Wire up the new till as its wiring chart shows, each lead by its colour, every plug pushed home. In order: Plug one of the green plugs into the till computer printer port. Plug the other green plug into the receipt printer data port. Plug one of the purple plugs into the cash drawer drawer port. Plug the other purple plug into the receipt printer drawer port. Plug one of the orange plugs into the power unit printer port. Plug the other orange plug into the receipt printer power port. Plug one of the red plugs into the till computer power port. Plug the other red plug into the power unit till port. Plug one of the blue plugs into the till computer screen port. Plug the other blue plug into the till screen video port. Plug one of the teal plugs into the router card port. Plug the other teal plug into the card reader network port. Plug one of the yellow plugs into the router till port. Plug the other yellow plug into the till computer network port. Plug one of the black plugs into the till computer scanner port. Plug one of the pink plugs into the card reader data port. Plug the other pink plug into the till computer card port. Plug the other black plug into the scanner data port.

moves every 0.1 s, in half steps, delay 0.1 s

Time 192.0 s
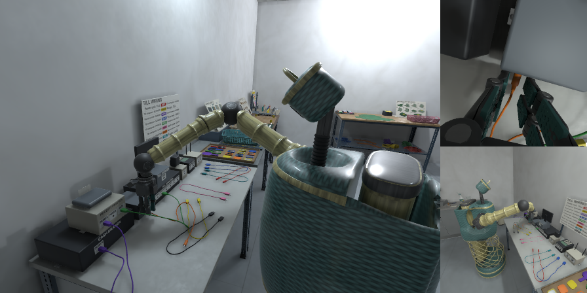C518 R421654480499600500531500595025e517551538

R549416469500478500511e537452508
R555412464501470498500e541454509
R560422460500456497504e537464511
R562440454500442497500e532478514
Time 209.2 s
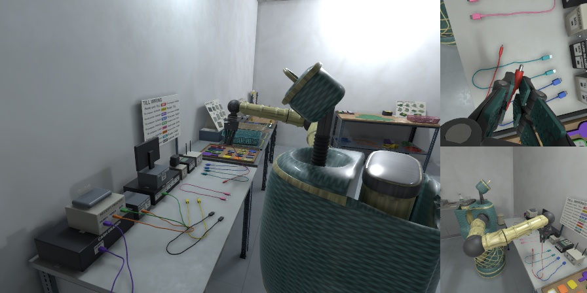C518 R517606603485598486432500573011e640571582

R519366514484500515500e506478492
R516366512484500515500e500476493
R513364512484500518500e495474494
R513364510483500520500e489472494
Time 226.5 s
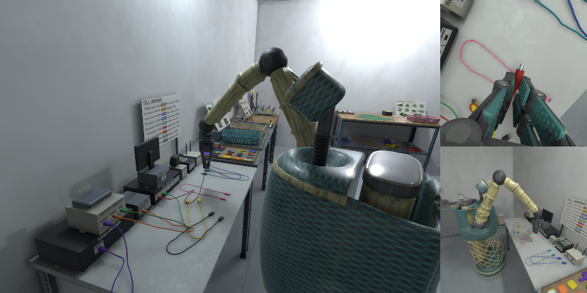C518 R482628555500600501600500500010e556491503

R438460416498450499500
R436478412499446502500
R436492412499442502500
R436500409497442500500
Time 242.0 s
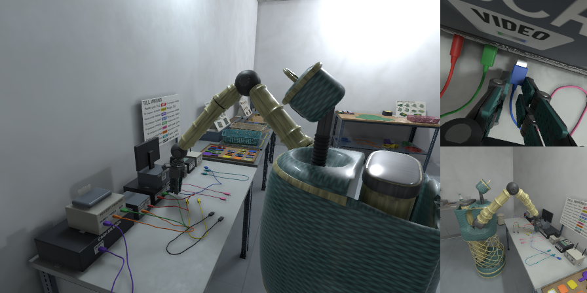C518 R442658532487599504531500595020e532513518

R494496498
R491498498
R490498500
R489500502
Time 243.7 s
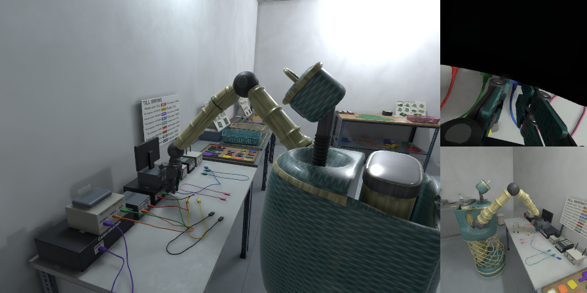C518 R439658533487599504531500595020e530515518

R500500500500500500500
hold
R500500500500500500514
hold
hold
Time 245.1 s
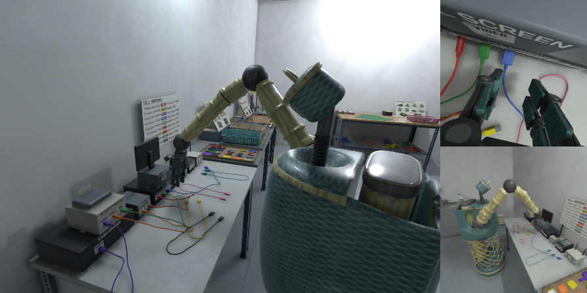C518 R447646537487599505535500594043e542507519

R564456571498516496500
R556468585498520496500
R549478595498522496500e537502533
R542488600498526493500e527510538
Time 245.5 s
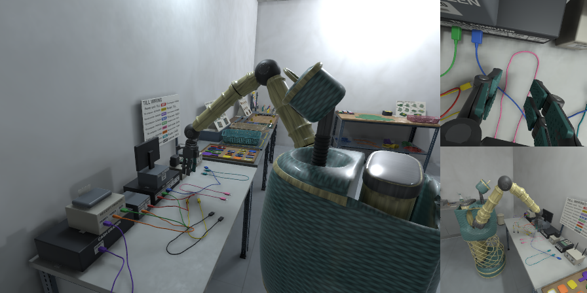C518 R460636553490599505545500589047e555502523

R538496602498528493503
R533502603498526496500
R533500603498526496500
R533500603498528496500
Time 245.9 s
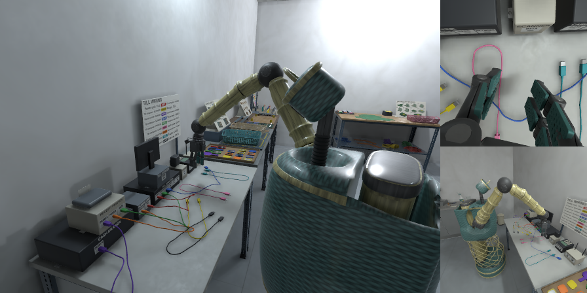C518 R469635575494600504561500579050e560505532

R533500603498526496500
R531502601498526496500e504532541
R530508603498524496500e503538545
R524520601500520497500
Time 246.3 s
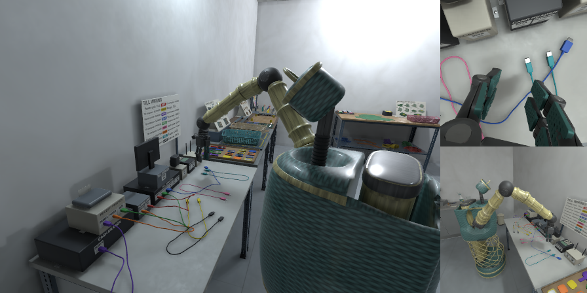C518 R476635597498600502576500565050e562511540

R519534597498518499500
R517544590498514499500
R514550584501510498500
R509554567501506498500
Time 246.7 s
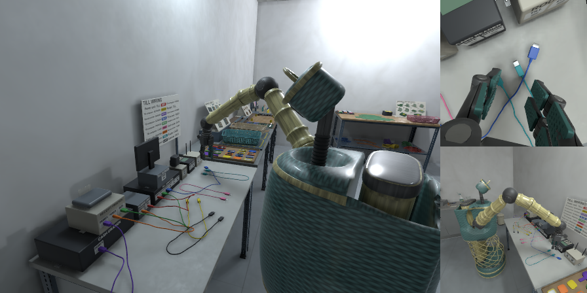C518 R481642619500600500584500554050e560522551

R504556548500504500500
R502548524
R501536508
R498518499
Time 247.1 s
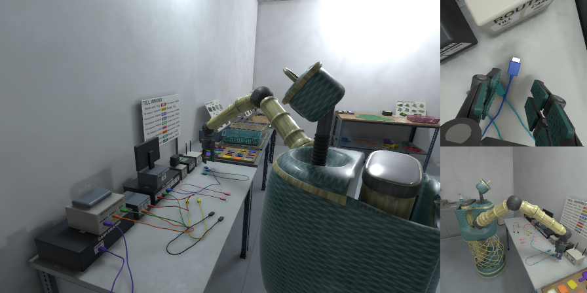C518 R482653630501600499586500551050e557534558

hold
R497500498
hold
hold
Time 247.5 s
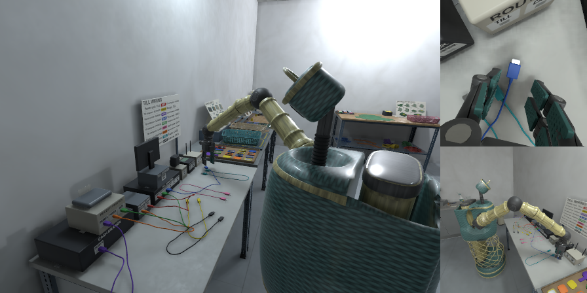C518 R482656630500600500586500551050e556535559

hold
R500496497
hold
R500498497
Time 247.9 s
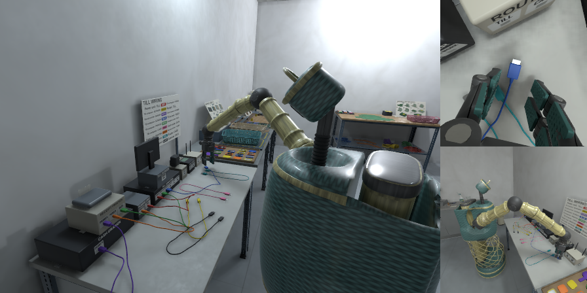C518 R482656630500600500586500551050e556535559

hold
hold
R494510505500498500484
R486522512500494500477
R488534513500494500500
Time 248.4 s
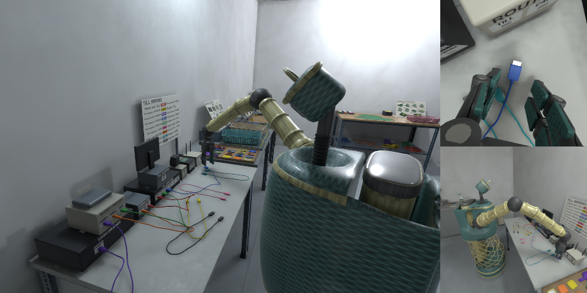C518 R481657630500600500585500552045e555535559

R493536510502496501500
R501530498
R507518488
R508512483500498500500e506498502
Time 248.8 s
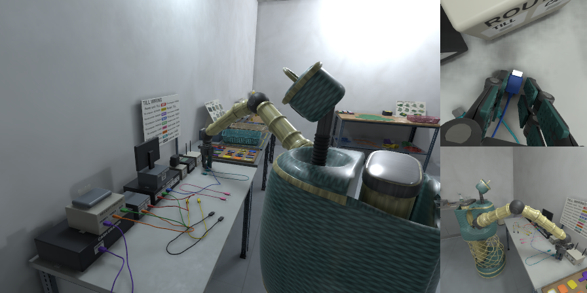C518 R480664632500600500584500554027e553541561

R505508486e506498502
R503506492e504500501
Re502500501
hold
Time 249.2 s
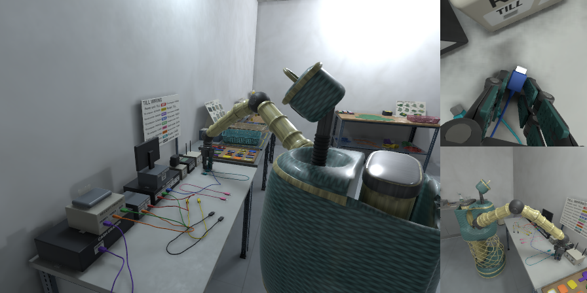C518 R481666630500600500584500555027e554540561

R501502498500500500473
R503502500
hold
hold
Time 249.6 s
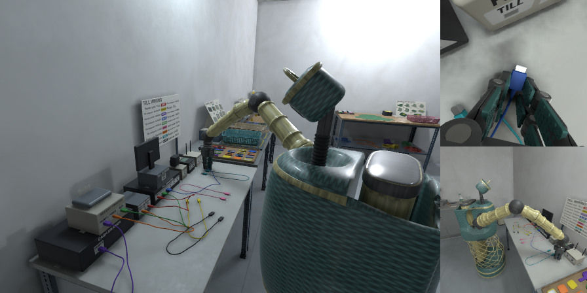C518 R481666629499600500584500555020e555540561

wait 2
R501486498
R501464496
R499434482
R497414468501498498500
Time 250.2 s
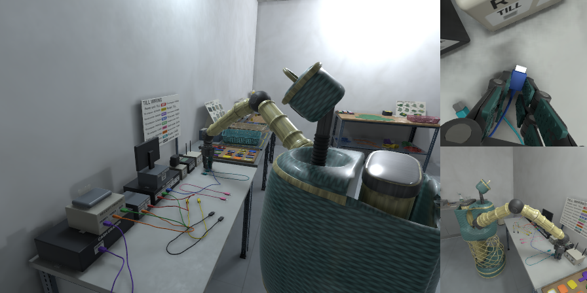C518 R481663629499600500584500555020e555538560

R494400455501494498500
R493400447498492499500e526436462
R492402444498492499500e529438462
R492406441498492499500
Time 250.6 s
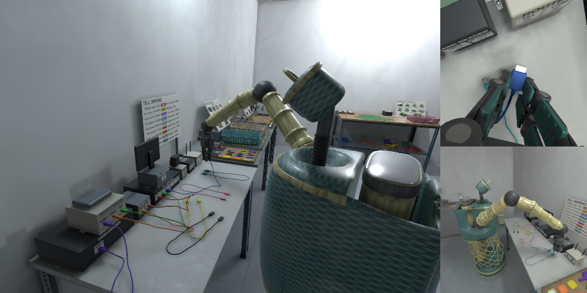C518 R480643620500600501581500558020e560524552

R488412430498488499500
R486422419498486499500
R480440410498484499500
R474456402498480499500
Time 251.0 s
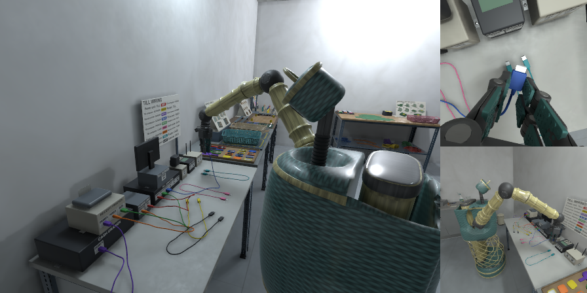C518 R478624606500600501576500564020e565511542

R467474397498476499500
R465488393500474500500e499474464
R465496393500476500500e497480468
R465500393497476500500
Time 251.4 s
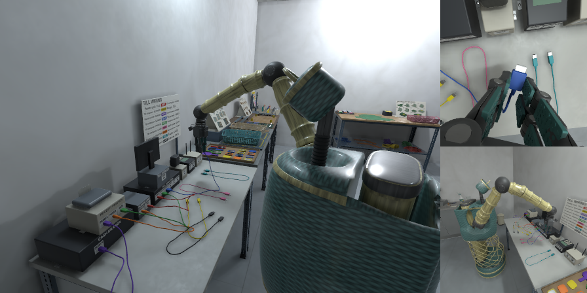C518 R472618584500600501565499576020e565503532

R464500392497474500500
R462500391500474500500
R461504393500476500500
R456510396498478499500
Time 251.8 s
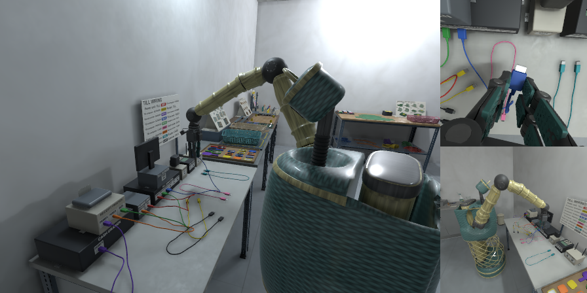C518 R464618561500600501549499587020e562499524

R450522404497480500500e460504477
R441532413499484502500e449514481
R437542424499490502500
R435546433500492500500
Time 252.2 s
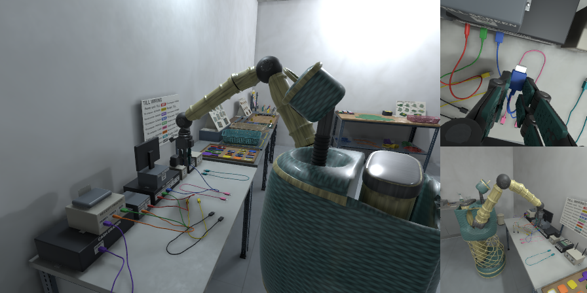C518 R454622540500600501536499593020e553499517

R443552449500494500500
R453554467499496502500
R468546486
R481536498
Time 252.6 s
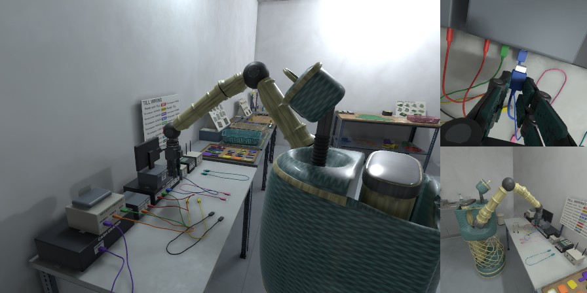C518 R441633528500600501531499595020e539506513

R490518503
R497506500
hold
hold
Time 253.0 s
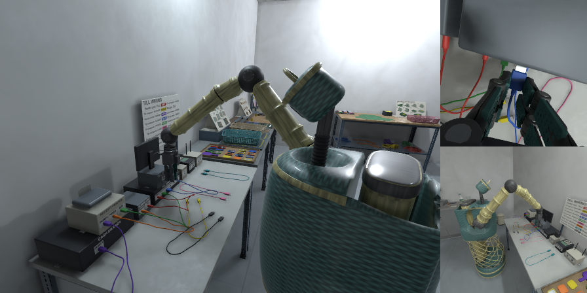C518 R438638528500600500531500595020e535509514

hold
R500500503
hold
R500500503
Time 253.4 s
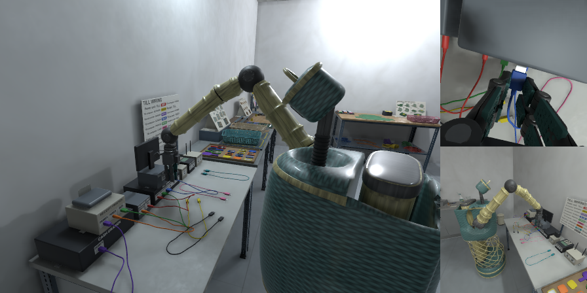C518 R439638528500600500531500595020e535509514

hold
hold
hold
R496498499500498500500
R491498498
